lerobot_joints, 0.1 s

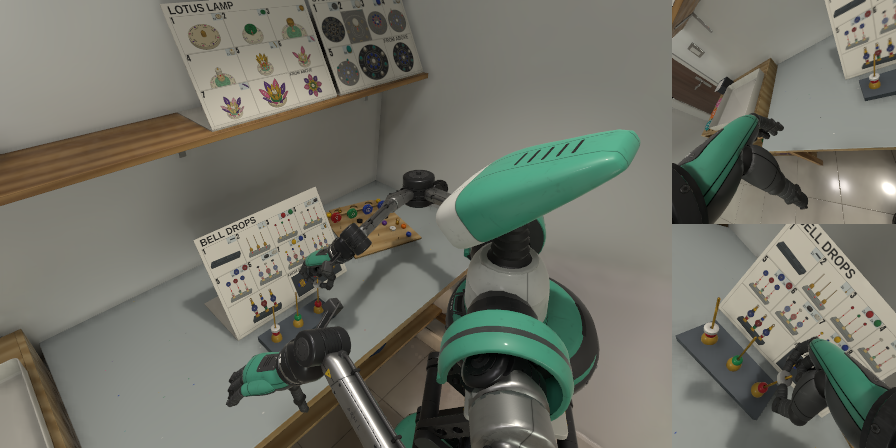R joints 88 46 -85 123 45 -91 89, 485 -109 114, 1 0 -100, 97 -23 1, 10, tips 17 30 106, 19 63 108, 7 45 63, -10 43 56, -22 42 51. L joints 51 98 -26 136 81 -71 45, 415 299 231, -1 0 -100, -100 0 1, 96, tips 15 12 123, 21 -106 124, 4 -106 125, -13 -107 122, -28 -104 102. Torso joints 223. Base. Camera 180 654 883, 26 -78 -56, -95 -31 0
{"right_j1.pos": 88.0, "right_j2.pos": 46.5, "right_j3.pos": -84.9, "right_j4.pos": 123.2, "right_j5.pos": 44.9, "right_j6.pos": -90.8, "right_j7.pos": 88.6, "right_grip.pos": 10, "right_thumb_x.pos": 16.8, "right_thumb_y.pos": 29.6, "right_thumb_z.pos": 106.5, "right_index_x.pos": 18.5, "right_index_y.pos": 63.4, "right_index_z.pos": 108.3, "right_middle_x.pos": 6.6, "right_middle_y.pos": 45.1, "right_middle_z.pos": 62.6, "right_ring_x.pos": -10.4, "right_ring_y.pos": 43.0, "right_ring_z.pos": 55.7, "right_little_x.pos": -22.0, "right_little_y.pos": 42.0, "right_little_z.pos": 51.1, "left_j1.pos": 50.7, "left_j2.pos": 97.9, "left_j3.pos": -25.7, "left_j4.pos": 136.1, "left_j5.pos": 80.7, "left_j6.pos": -70.5, "left_j7.pos": 45.4, "left_grip.pos": 100, "left_thumb_x.pos": 15.1, "left_thumb_y.pos": 12.0, "left_thumb_z.pos": 123.1, "left_index_x.pos": 21.1, "left_index_y.pos": -105.7, "left_index_z.pos": 124.2, "left_middle_x.pos": 4.0, "left_middle_y.pos": -106.2, "left_middle_z.pos": 125.3, "left_ring_x.pos": -12.5, "left_ring_y.pos": -106.9, "left_ring_z.pos": 121.6, "left_little_x.pos": -28.1, "left_little_y.pos": -104.4, "left_little_z.pos": 102.2, "t1.pos": 223.2, "forward.pos": 0.0, "left.pos": 0.0, "turn_left.pos": 0.0}

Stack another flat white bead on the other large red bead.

{"right_j1.pos": 86.3, "right_j2.pos": 46.3, "right_j3.pos": -88.9, "right_j4.pos": 122.3, "right_j5.pos": 40.9, "right_j6.pos": -87.6, "right_j7.pos": 90.8, "right_grip.pos": 0, "right_thumb_x.pos": 16.2, "right_thumb_y.pos": 32.8, "right_thumb_z.pos": 105.1, "right_index_x.pos": 19.6, "right_index_y.pos": 55.5, "right_index_z.pos": 104.3, "right_middle_x.pos": 6.6, "right_middle_y.pos": 45.1, "right_middle_z.pos": 62.5, "right_ring_x.pos": -10.6, "right_ring_y.pos": 43.2, "right_ring_z.pos": 55.3, "right_little_x.pos": -21.3, "right_little_y.pos": 41.5, "right_little_z.pos": 51.2, "left_j1.pos": 50.9, "left_j2.pos": 98.0, "left_j3.pos": -25.6, "left_j4.pos": 136.1, "left_j5.pos": 80.9, "left_j6.pos": -70.7, "left_j7.pos": 45.3, "left_grip.pos": 100, "left_thumb_x.pos": 15.1, "left_thumb_y.pos": 12.0, "left_thumb_z.pos": 123.1, "left_index_x.pos": 21.1, "left_index_y.pos": -105.7, "left_index_z.pos": 124.2, "left_middle_x.pos": 4.0, "left_middle_y.pos": -106.2, "left_middle_z.pos": 125.3, "left_ring_x.pos": -12.5, "left_ring_y.pos": -106.9, "left_ring_z.pos": 121.6, "left_little_x.pos": -28.1, "left_little_y.pos": -104.4, "left_little_z.pos": 102.2, "t1.pos": 222.2, "forward.pos": 0.0, "left.pos": 0.0, "turn_left.pos": 0.0}
